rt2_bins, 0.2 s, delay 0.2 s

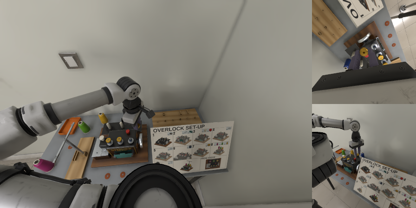R 546 87 262, 0 -1 -100, -96 28 0, 24. Base. Camera 250 -1 715, 69 -1 -72, -1 -100 0

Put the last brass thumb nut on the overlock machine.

0 121 137 117 128 128 155 254 128 128 128
